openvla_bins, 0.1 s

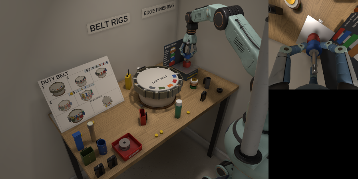R 373 -245 1428, 4 81 59, -62 -45 65, 42, tips 0 -27 146, 26 15 146, -26 16 146. Camera 832, -4 -81 -59

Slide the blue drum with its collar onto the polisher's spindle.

128 133 132 128 128 128 48 128 128 128 128 128 128 128 128 128
